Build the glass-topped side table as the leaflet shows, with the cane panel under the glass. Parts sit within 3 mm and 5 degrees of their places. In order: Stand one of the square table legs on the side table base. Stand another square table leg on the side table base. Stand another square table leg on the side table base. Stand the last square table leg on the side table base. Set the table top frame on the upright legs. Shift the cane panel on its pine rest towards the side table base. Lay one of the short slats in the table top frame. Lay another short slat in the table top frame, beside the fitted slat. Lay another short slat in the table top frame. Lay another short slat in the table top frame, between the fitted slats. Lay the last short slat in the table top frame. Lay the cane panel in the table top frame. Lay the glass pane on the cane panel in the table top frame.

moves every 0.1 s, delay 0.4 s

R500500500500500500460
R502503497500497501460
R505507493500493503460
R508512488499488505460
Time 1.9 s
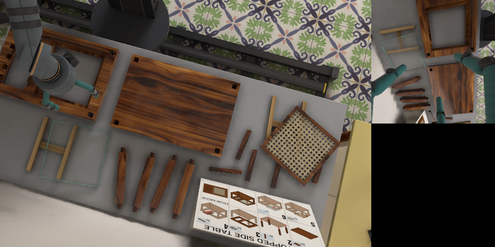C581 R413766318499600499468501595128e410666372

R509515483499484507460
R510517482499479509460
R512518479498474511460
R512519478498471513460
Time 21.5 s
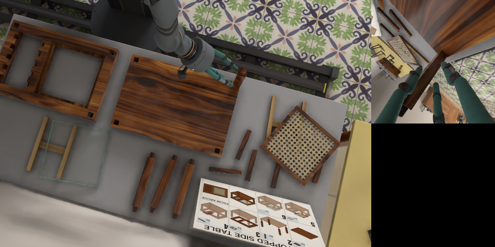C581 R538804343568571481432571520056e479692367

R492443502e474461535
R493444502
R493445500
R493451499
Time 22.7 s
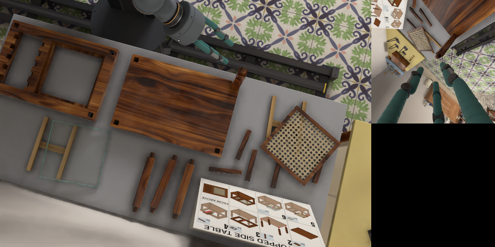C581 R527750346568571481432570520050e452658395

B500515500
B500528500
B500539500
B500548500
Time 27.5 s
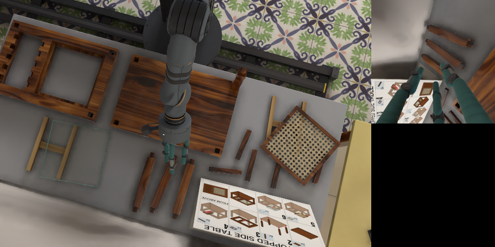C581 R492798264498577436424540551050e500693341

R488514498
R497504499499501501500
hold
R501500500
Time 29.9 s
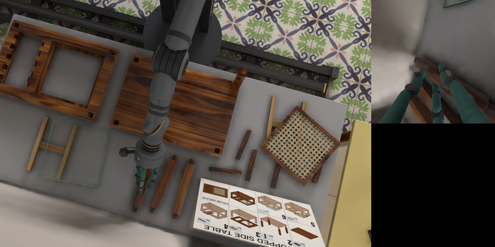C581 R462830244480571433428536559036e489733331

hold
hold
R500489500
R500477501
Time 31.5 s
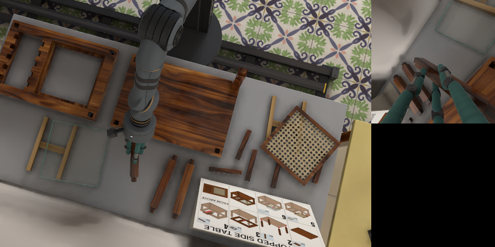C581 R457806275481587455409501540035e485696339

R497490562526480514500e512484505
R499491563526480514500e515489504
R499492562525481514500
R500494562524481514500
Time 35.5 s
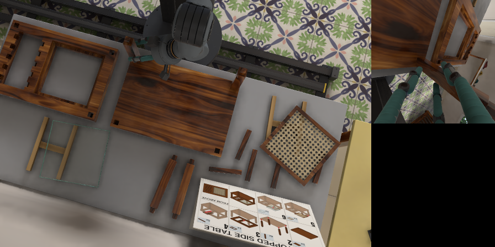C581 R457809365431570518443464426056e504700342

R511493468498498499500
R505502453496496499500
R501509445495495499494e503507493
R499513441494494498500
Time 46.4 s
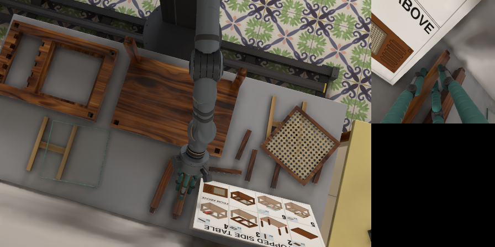C581 R499830239480572433479430432035e514733329

R475479528506516486500
R472487535507520482500
R472494540508523480500
R474497543508526478500
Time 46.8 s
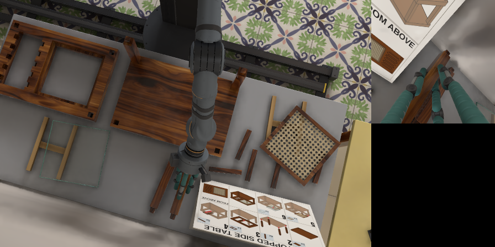C581 R497817241480574435474432431035e513719329

R478498542507527477500
R482497540505527477500
R486496538504527478500
R488495535504528478500
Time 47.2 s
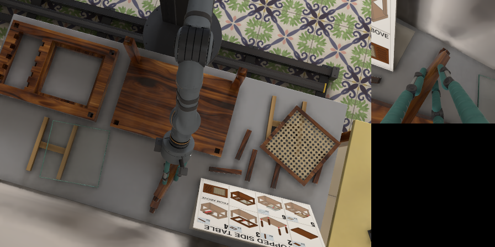C581 R486810255483584448440449438035e503702330

R489493532503529478500
R489492528501529478500
R490490525499529479500
R490488522498529480500
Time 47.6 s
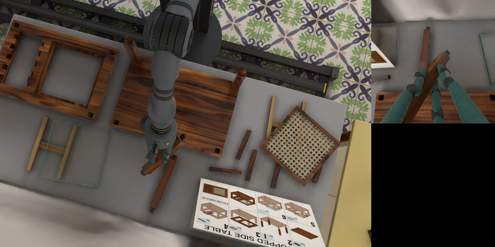C581 R478808272494591460408479466035e490691333

R488486518498529480500
R486486515497529481500
R483485514496530482500
R482484513496530483500
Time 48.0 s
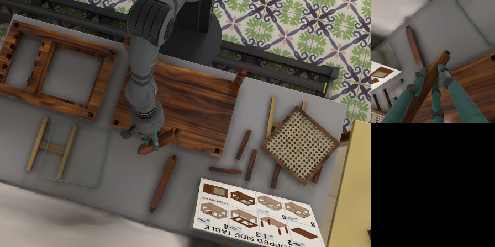C581 R473804284506592461401510509035e479684339

R479485512495530484500
R474486512494531485500
R470487513493531486500
R469489515493531487500
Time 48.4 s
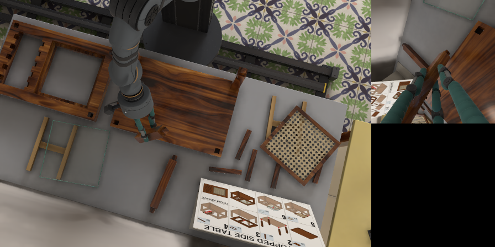C581 R467797291512587452421538549035e471679346

R467494517492530489500
R466500518492528491500
R469509518494525492500
R474517517495521494500
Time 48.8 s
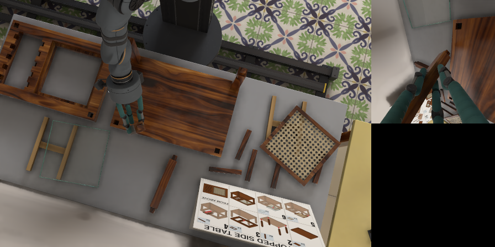C581 R456791296506580440462557573035e465676355

R481523513496515496500
R489524509498509498500
R494515504
R499505501500501500500
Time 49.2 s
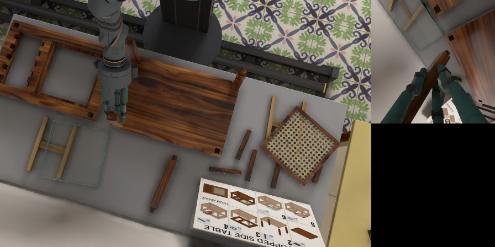C581 R443790302492573432500568574035e459679361

hold
hold
hold
hold
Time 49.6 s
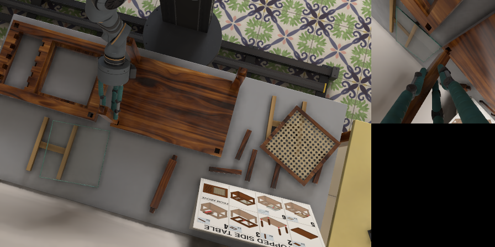C581 R435800307483571431518571568035e453689361

R500505499500501500500
R500509498499502500500
R500510498
R500508499
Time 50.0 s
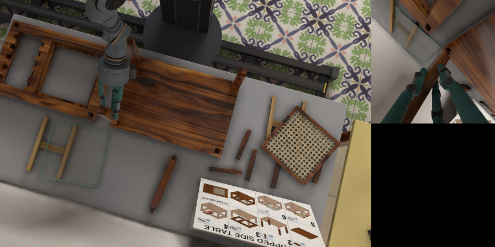C581 R436800307482571432518571568035e453689361

R500508500
R500510500
R500511500
R500511500
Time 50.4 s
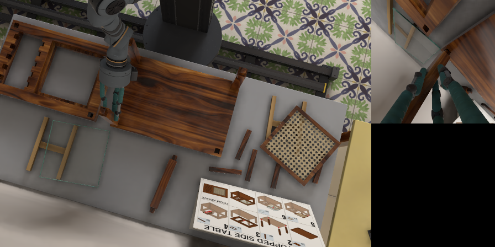C581 R435804306481570431520571568035e453692360

R500507501
hold
hold
hold
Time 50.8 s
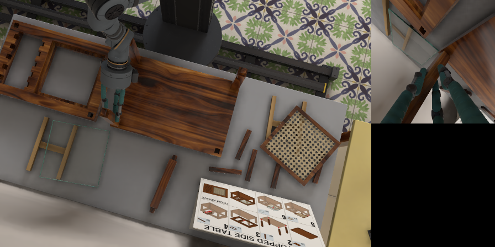C581 R436808306481570431519571568035e451697359

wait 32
R501501501501500500521
hold
hold
hold
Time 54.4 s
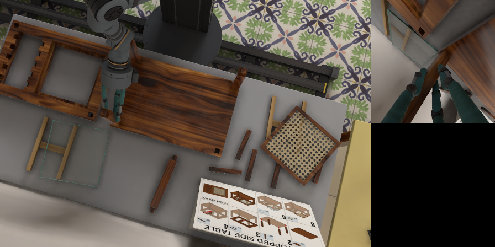C581 R436809306481570431519572567035e450698359

hold
hold
hold
R501493506
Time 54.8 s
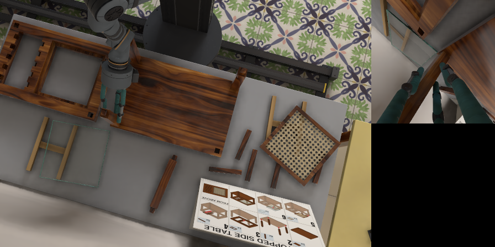C581 R436809307481570431519571568052e450698359

R503485514
R505480519
R506479520
R508477520501497502500
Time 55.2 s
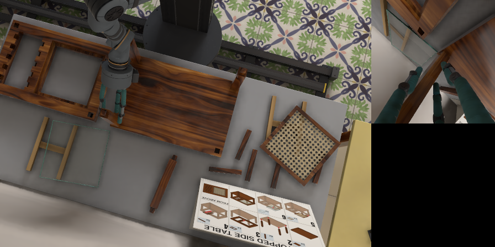C581 R436809307481570431519571568056e451698358

R512474519502494505500e519474523
R524476507504490510500
R538481489505487515494
R542492470506484519500
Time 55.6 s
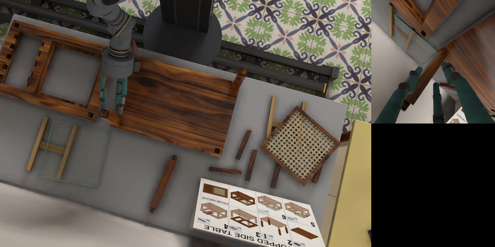C581 R438800315481570432519571568056e451690365

R541505457508481521500
R537512452508480521500
R534515450508480521500
R532517450507482520500
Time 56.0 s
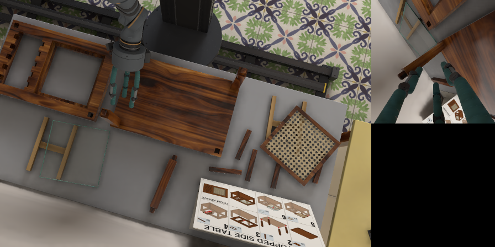C581 R450791315480571432495568573054e465680369

R531519450506484519500
R529521449504488514500e539533482
R528522449503492509500
R527523450
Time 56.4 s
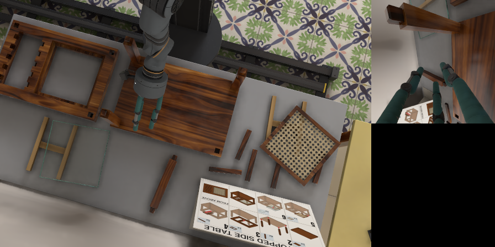C581 R465796294477572434453551572050e486684355

R523525450500499501500
R517523456
R512518467
R506510481
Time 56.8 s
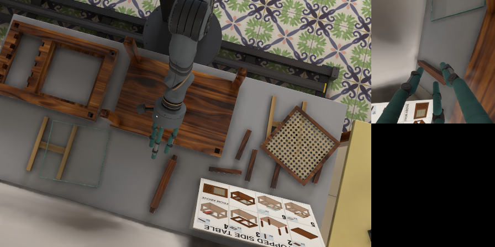C581 R477804275474571435434537566050e502697345

hold
R499501499
hold
hold
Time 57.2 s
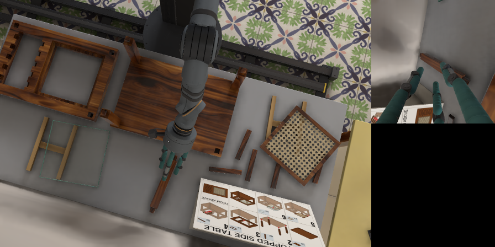C581 R485815256474571435433536566050e508710334

hold
R499500499
R498500499
hold
hold
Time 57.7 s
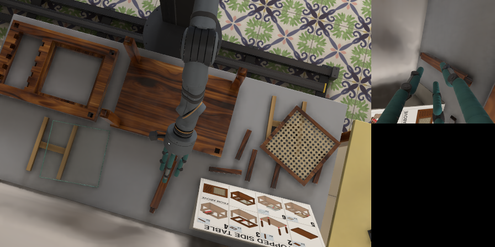C581 R485815255474571434433536565050e508712333

hold
R496510493
R492521485
R491525482
R492522483500500500500
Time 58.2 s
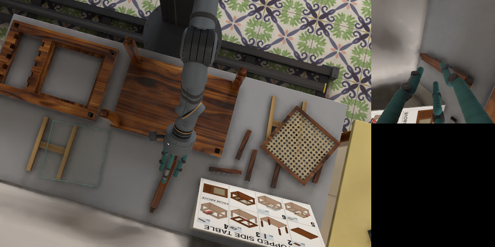C581 R485815255474571434433536565050e508712333

R494518485
R495516486500500500500
R496512489
R497508492
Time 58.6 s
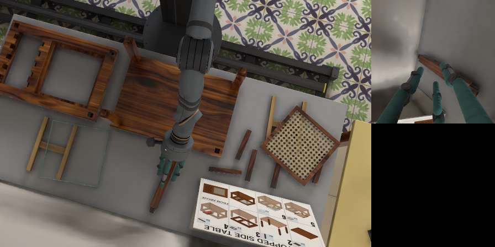C581 R483821251474571435434536566050e506719330

R499504496
R500501499
hold
R500500500500500500460
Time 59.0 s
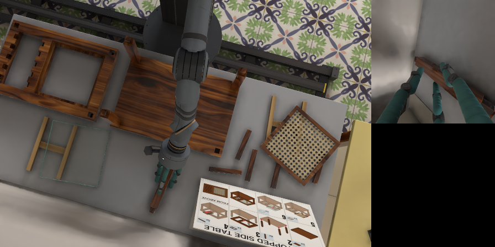C581 R480829244474571435434535566050e503728326

R500500500500500500460
R500500499500500500460
R499500500500500500460
R500500500500500500490
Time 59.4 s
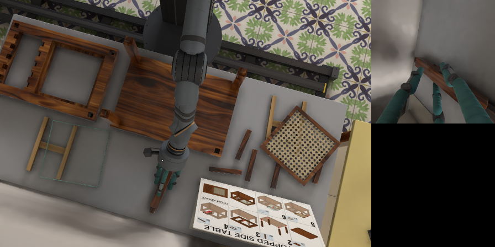C581 R479830243474571435434536566050e502730325

R500500500500500500490
R500500500500500500490
hold
hold
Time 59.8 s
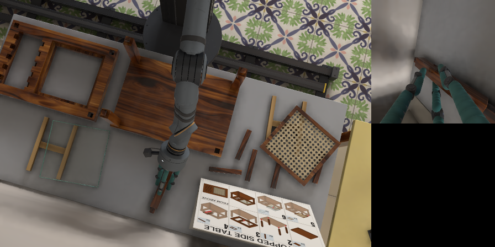C581 R479830243474571435434536566036e502730325

hold
hold
hold
hold
